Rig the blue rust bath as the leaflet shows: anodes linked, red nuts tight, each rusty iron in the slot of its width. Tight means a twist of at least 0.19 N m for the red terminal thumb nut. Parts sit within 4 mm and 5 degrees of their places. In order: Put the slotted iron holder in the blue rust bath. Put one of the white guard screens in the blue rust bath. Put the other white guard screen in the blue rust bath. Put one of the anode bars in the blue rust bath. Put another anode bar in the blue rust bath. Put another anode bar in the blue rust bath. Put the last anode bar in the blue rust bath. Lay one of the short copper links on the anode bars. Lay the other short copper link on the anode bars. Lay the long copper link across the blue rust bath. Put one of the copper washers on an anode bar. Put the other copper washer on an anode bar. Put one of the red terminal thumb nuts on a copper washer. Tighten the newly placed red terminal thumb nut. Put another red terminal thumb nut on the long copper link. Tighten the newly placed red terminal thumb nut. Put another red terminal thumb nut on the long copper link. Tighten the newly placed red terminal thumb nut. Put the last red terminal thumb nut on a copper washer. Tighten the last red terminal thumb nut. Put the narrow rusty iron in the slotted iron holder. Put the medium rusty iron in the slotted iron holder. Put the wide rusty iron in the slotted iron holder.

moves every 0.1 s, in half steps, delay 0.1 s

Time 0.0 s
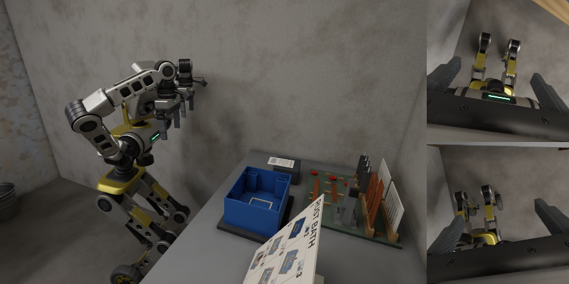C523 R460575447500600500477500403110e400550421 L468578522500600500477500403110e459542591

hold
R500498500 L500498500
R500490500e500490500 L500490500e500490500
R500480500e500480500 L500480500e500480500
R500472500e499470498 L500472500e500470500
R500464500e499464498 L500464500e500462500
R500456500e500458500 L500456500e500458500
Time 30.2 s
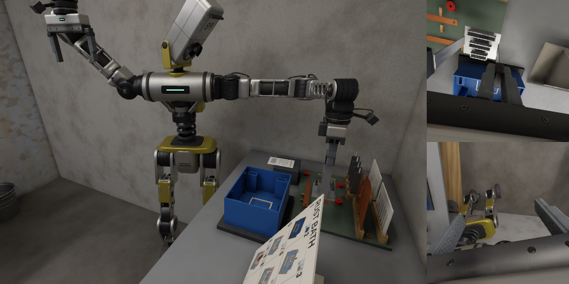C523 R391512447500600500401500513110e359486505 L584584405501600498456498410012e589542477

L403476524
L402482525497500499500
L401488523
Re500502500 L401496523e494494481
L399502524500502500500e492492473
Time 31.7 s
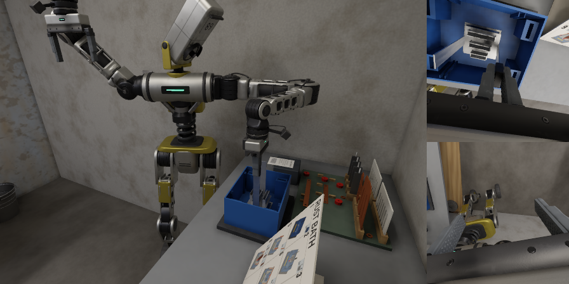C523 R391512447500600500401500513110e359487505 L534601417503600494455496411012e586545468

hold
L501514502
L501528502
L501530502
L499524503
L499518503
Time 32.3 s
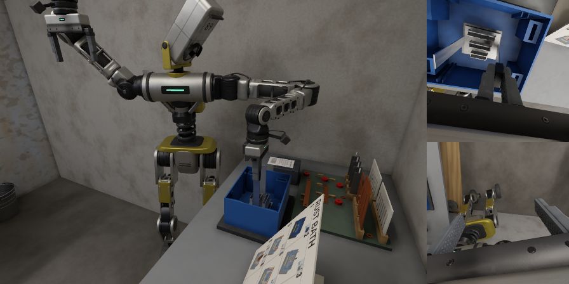C523 R391512447500600500401500513110e359487505 L534606417503600494455496411012e586546469

L499512503
L497504504
L496500509
hold
hold
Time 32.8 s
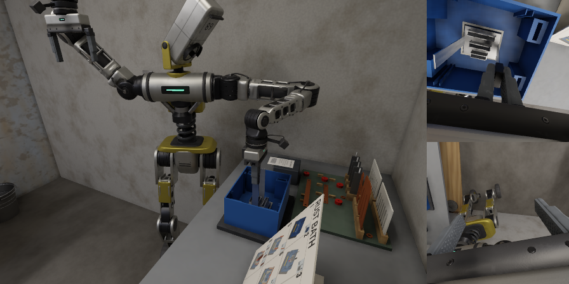C523 R391512447500600500401500513110e359487505 L534610418503600493455495411012e586546468

L501500497505498502500
L502504492509498504500
L504506491512500505500
L502504492509500504500
L500504496
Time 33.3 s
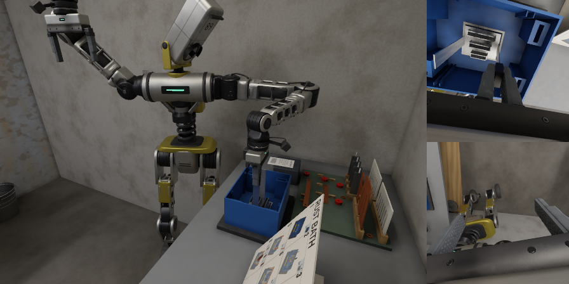C523 R391512447500600500401500513110e359487505 L534611417501600498456499410012e586547467

L497502499503500501500
L497500499
hold
L498498501
hold
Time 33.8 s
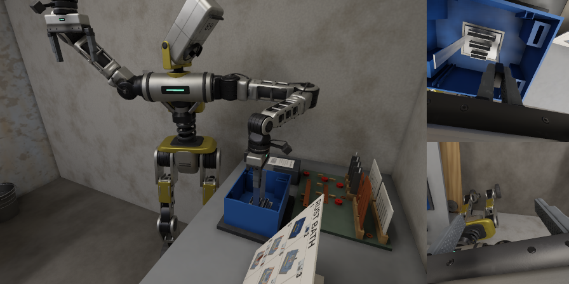C523 R391512447500600500401500513110e359487505 L534612416501600500456501410012e585547466

L498500501501500502511
hold
hold
hold
L502496499
L500478500
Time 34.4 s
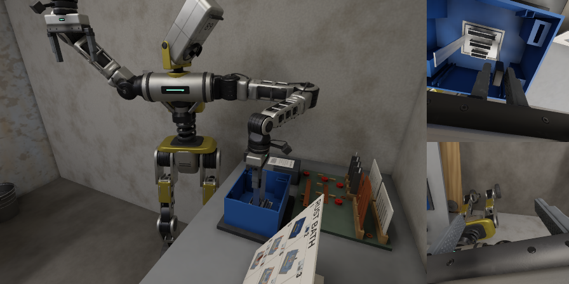C523 R391512447500600500401500513110e359487505 L534612416500600501456501410023e585547466

L503456501500500500505
L511438503500498500500
L525432504498494501500
L551454510497482499500
L578482516497468499500
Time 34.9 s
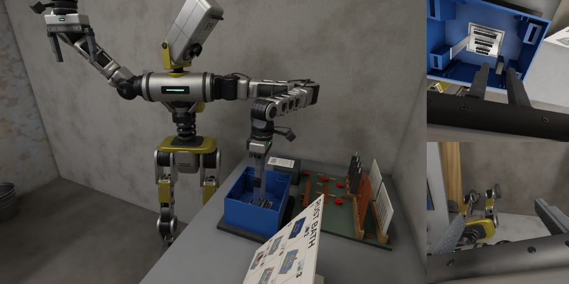C523 R390512447500600500401500513110e359487505 L537599417500600500458500409028e587545469

L593498519496462500500
L599504518496462500500
L600504520496464500500
L600504520496464500500e508500569
L600504520497462499500e506502561
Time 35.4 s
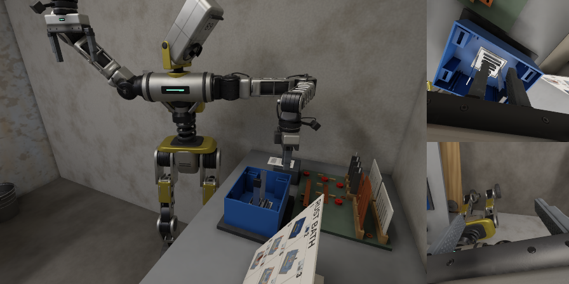C523 R391512447500600500401500513110e359487505 L561598422500600496489496401028e592543489

L599504518497462499500e503500551
L599506518496462500500e500498546
L600506520496464500500e500502541
L600504520496464497500
L600504520496462497500
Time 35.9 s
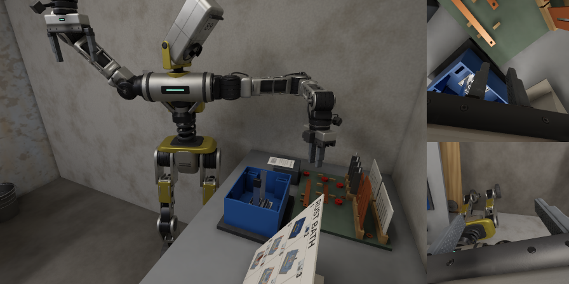C523 R391512447500600500401500513110e359487505 L588599427502600493524493403028e592543503

L600506520496462497500
L602504519496462497500
L602504519497464495500e501504502
L601504521497464495500e502504495
L600504520496462497500e502504487
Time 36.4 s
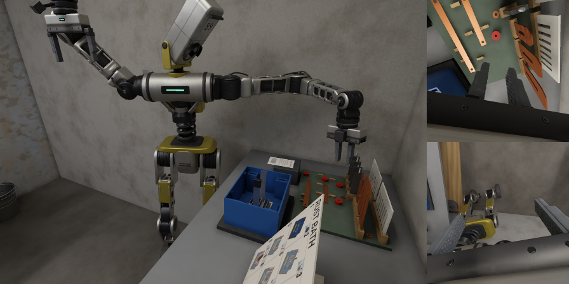C523 R391512447500600500401500513110e359487505 L616600433507599491556489418028e591543507

L600504520496462497500e502502478
L600506520497464495500e502500471
L600506520497464495500e502500462
L594510516497464495500e500502452
L581520514498466497500
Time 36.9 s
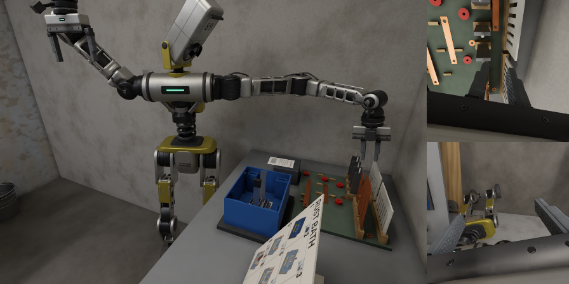C523 R391512447500600500401500513110e359487505 L644601439512599492581485443028e592543500

L553536509498478497500
L527544503
L512530500
hold
L499500498
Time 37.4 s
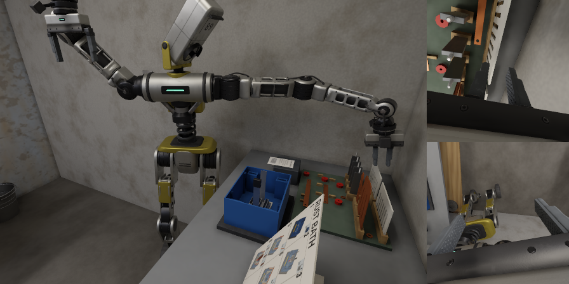C523 R391512447500600500401500513110e359487505 L657609442515599493589483457028e592544489

hold
L499502498
L499518498
L497534499
L497542499500502500500
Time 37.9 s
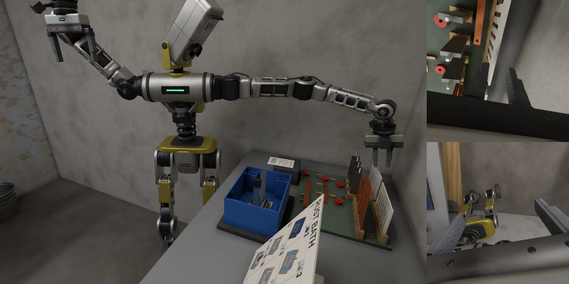C523 R390512447500600500401500513110e359487505 L656611441516598492589483457028e592544489

L498540501
L500530500
L500520500
L500512500
hold
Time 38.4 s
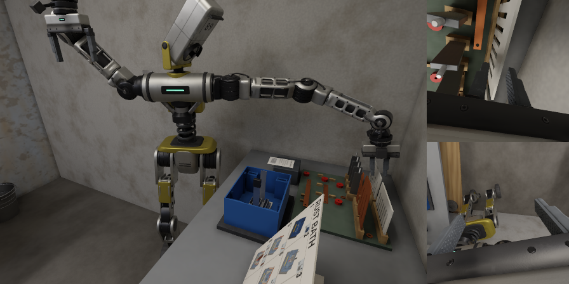C523 R391512447500600500401500513110e359487505 L656620441515599492588483457028e591546486

hold
hold
L500500500500500500472
hold
hold
hold
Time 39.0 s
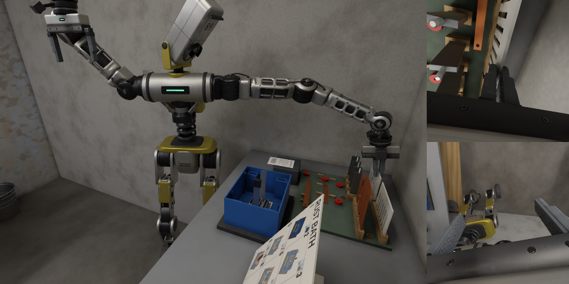C523 R390512447500600500401500513110e359487505 L656621441515599493588483456005e591546485

L503488498
L503468498
L502438499
L505418497
L508406493
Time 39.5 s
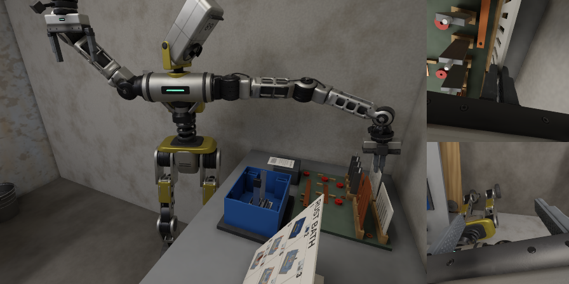C523 R390512447500600500401500513110e359487505 L655614442513599494589486456004e591545487

L500398496
L491392491
L481392483
L472402470499496498500
L463416463496488500500
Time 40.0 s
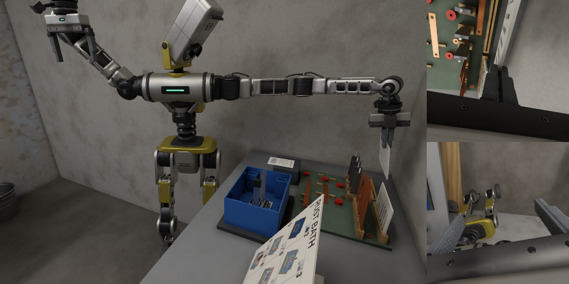C523 R390512447500600500401500513110e359487505 L654587439515598492588483456003e592542491

L457430455492480502500
L451444449489472501500
L447458442488468502500
L443468438486466503500
L435476433486466503500
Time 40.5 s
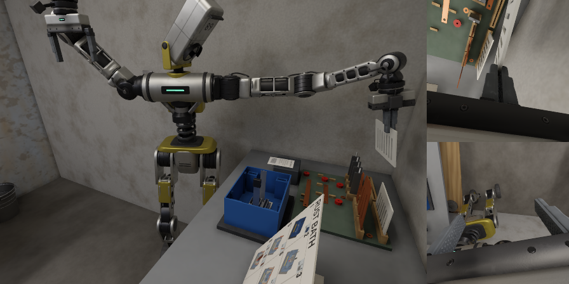C523 R391512447500600500401500513110e359487505 L642569426517598487595481477003e591541486

L428482428485466502500
L426488429485466502500
L422492434484466504500
L419494442484466504500
L418496452486466503500
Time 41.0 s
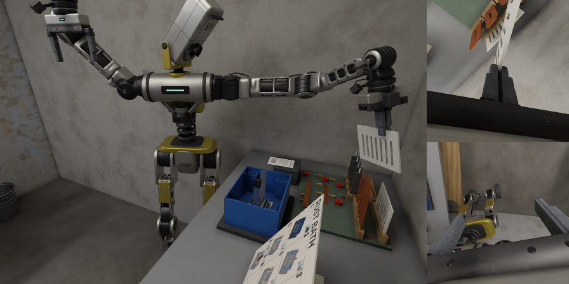C523 R391512447500600500401500513110e359487505 L623565407520596480598482511003e590541481

L416498460489466504500e495496482
Re498498501 L414500468495466507500e494492476
L410502479501466513500
L407504490506466515500
L405508498509466516500
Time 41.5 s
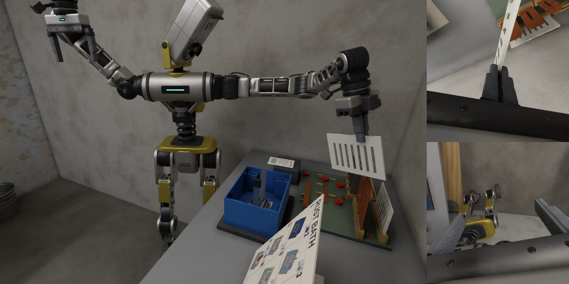C523 R391512447500600500401500513110e359487505 L599565397521595479590489543003e589540475

L402510504509466516500
L399510513509466516500
L398512518509468516500
L397512521510468517500
L395514522510466517500e489498481
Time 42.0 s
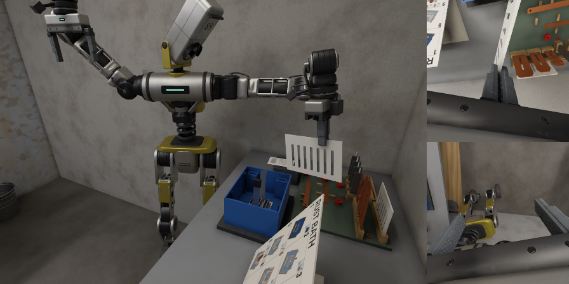C523 R391512447500600500401500513110e359487505 L572567399512599492573497568003e586541467

L398516523509466516500e490494483
L402518521507466517500e491502480
L414534518507470517500e492508486
L433558515507478512500
L455566509504488507500
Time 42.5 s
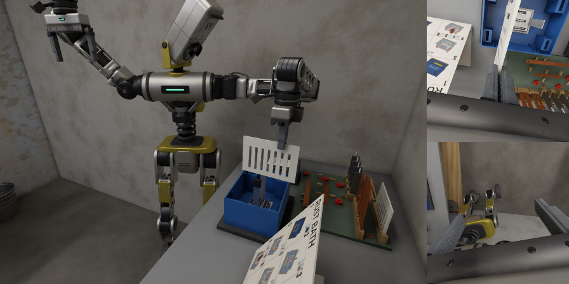C523 R391512447500600500401500513110e359486505 L546573404499600501549500587003e583541462

L478562505
L494544501
L500520500
hold
L500500500
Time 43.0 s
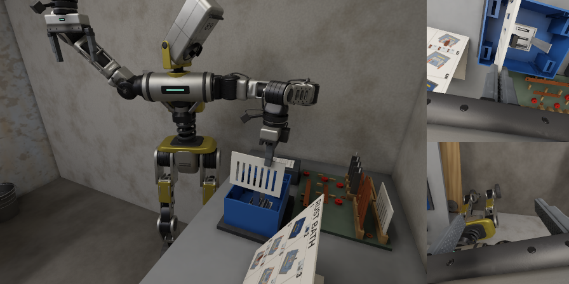C523 R391512447500600500401500513110e359487505 L540586406495600502545500589003e583544462

hold
L500508500
L503524501500498500500
L503532501
L501526502
L503514498
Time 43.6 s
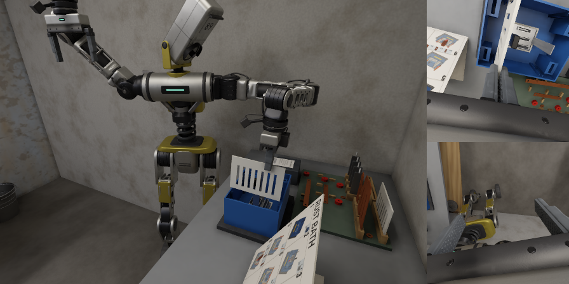C523 R391512447500600500401500513110e359487505 L540591406495600502544500590003e584545463

L507504496
L507500496
hold
L500500500498500497500
L495504503495500491500
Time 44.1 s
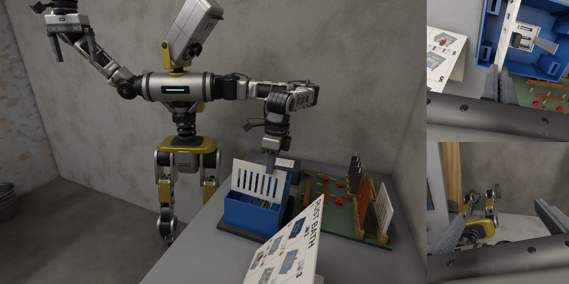C523 R391512447500600500401500513110e359487505 L541593405495600502544500590003e584545463

L493508504495500491500
L495512503
L498510501
hold
hold
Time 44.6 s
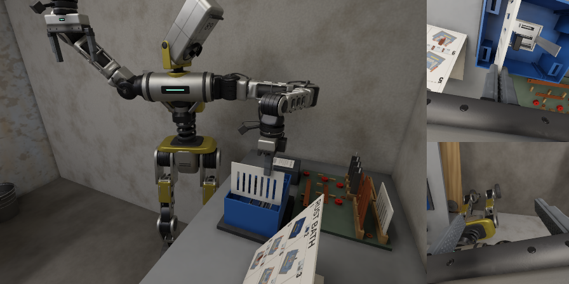C523 R391512447500600500401500513110e359487505 L540595406500600500544500590003e584546463

hold
L500522500
L500544500
L500552500
L498552501
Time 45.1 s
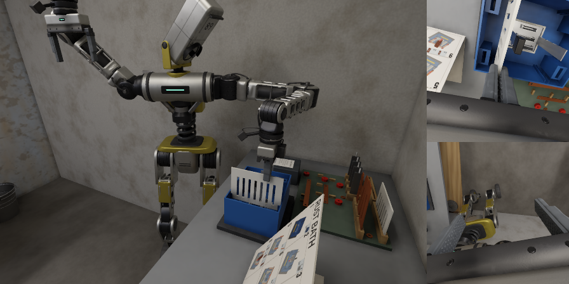C523 R391512447500600500401500513110e359487505 L540601406500600500544500590003e584547463

L498554501
L500554500
L500544500
L500534500
L500526500
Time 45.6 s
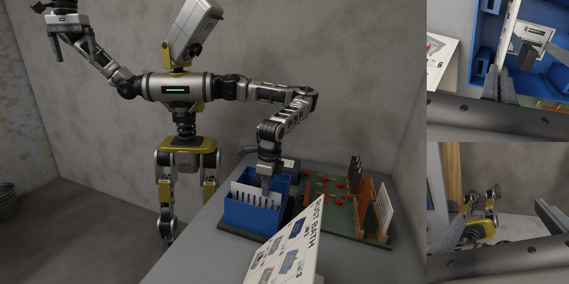C523 R391512447500600500401500513110e359487505 L540614406500600500544500590003e583550463

L500520500
L500510500
hold
hold
L500500500500500500515
hold
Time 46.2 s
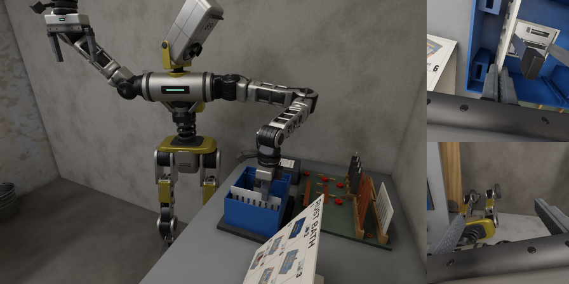C523 R391512447500600500401500513110e359487505 L540618406500600500544500590003e583551463

hold
hold
L500496500
L500478500
L502456499500498500510
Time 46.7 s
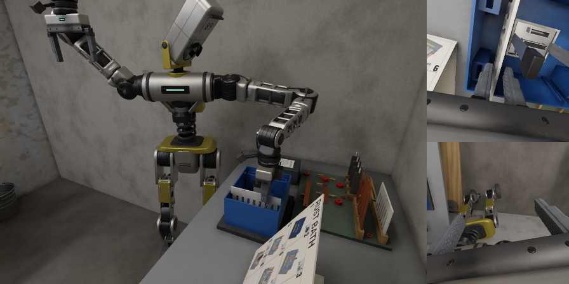C523 R391512447500600500401500513110e359487505 L540618406500600500544500590018e583551462

L509438500500496500500
L524428502500492500500
L554434502497478499500
L583450504496462500500
L597460505496456500500
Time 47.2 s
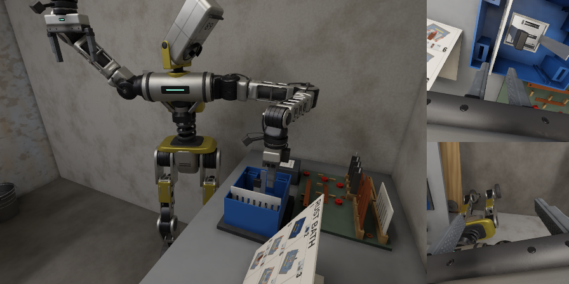C523 R390512447500600500401500513110e359487505 L546602406500600499536501593028e586547467

L599464504496456500500
L599468504496456500500
L601470505496454500500
L604476506496454500500
L604482506495454498500
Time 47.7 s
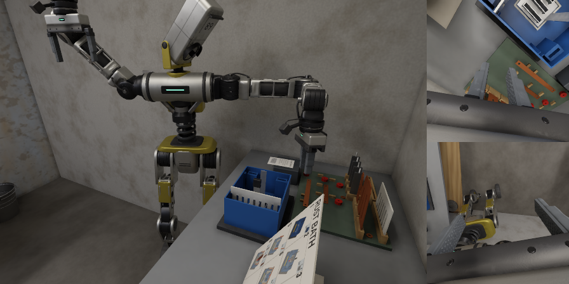C523 R390512447500600500401500513110e359487505 L572592408501600494495506600028e590543481

L604492506495454498500
L606498505495454498500
L606506505496454497500
L606514505497454495500
L604522506497454495500
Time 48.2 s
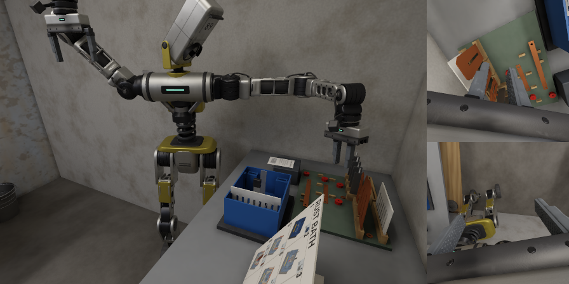C523 R391512447500600500401500513110e359487505 L601590410504599491453510588028e591542486

L602528507495454496500
L601532505495456496500
L601534505495456496500
L597542505497456495500
L585548505497460495500
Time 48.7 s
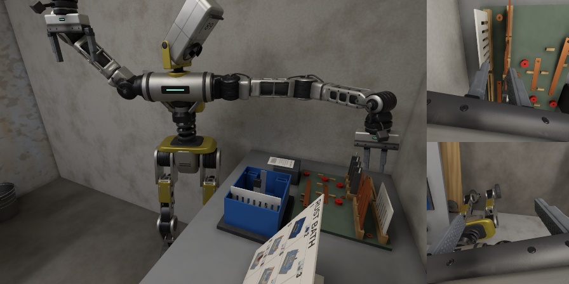C523 R391512447500600500401500513110e359487505 L629598412511599491421514559028e590544481

L554550502498476497500
Re502500499 L525548500498492497500e491508475
L508530498
hold
hold
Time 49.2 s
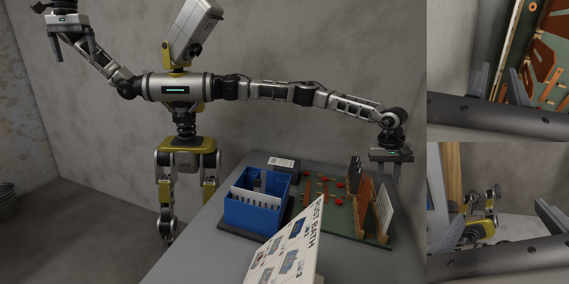C523 R391512447500600500401500513110e359487505 L642609413516598492411517543028e588547472

hold
hold
hold
L499502498
hold
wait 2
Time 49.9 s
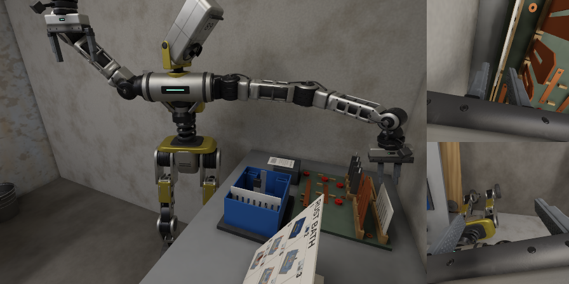C523 R391512447500600500401500513110e359487505 L642610413516598492411518543028e588547472

L499518498501500502500
L499536498
L500542500
L501538502
L500530500
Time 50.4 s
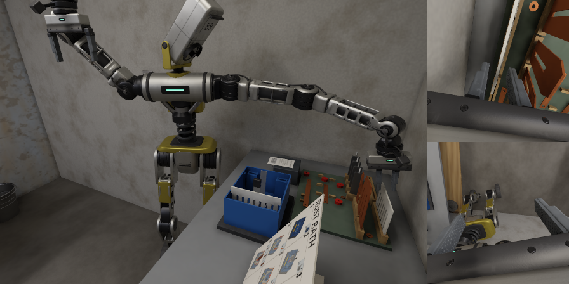C523 R391512447500600500401500513110e359487505 L642617413515599493411517543028e587549470

L500522500
L500512500
hold
hold
L500498500500500500472
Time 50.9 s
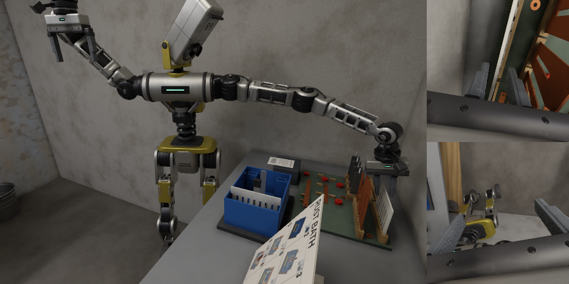C523 R391512447500600500401500513110e359487505 L642621413515599492411517543028e586551468

hold
hold
hold
L503498496
L503480498
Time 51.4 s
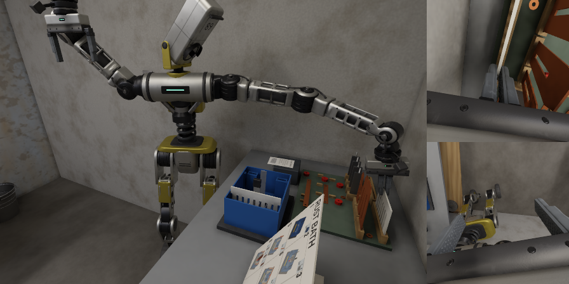C523 R391512447500600500401500513110e359487505 L642621413514599493411515543005e586551468

L503456498
L503428498
L508418498
L510408497
L502400499
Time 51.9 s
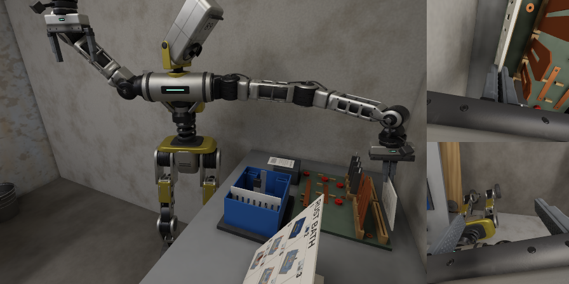C523 R391512447500600500401500513110e359487505 L642605412514599493411516543003e587547471

L497396502
L489398504
L473406513
L454414521
L436428529
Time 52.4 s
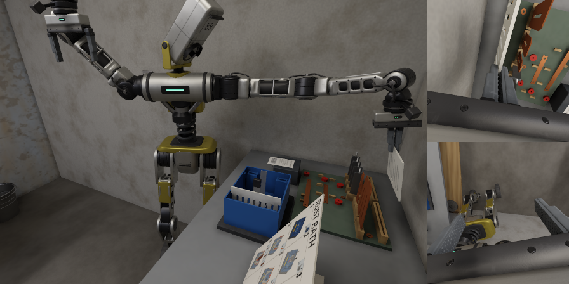C523 R391512447500600500401500513110e359487505 L638578414515598492411517543003e589541475

L422450532
L415486536
L413520537
Re500500500 L419552536e505514566
L430574530
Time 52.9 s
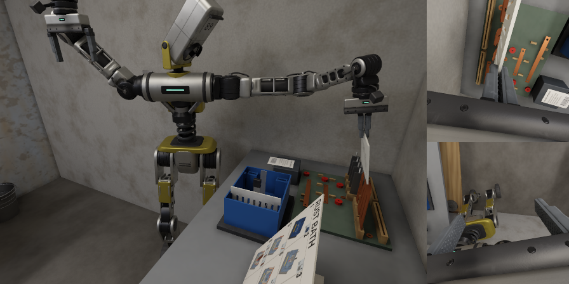C523 R391512447500600500401500513110e359487505 L617573423517598492411518543003e592542492

L444588522
L457596517
L472600511
L485596506
L493580504
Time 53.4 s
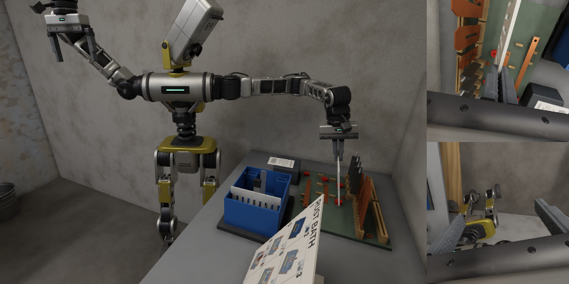C523 R391512447500600500401500513110e359487505 L605598428515599493411517543003e592544503

L497558502
L498530501
hold
hold
hold
hold
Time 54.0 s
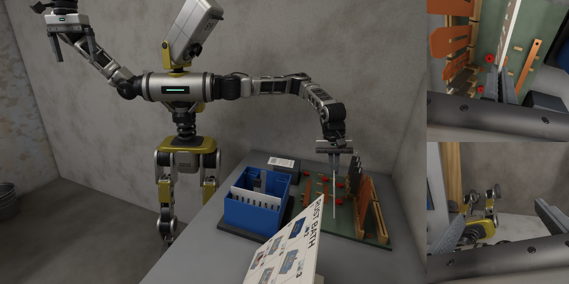C523 R391512447500600500401500513110e359487505 L605608428515599492411517543003e592543503

B500500501
B500500511
B500500528
R502500499 L504500503 B500500544
B500500550
B500500546
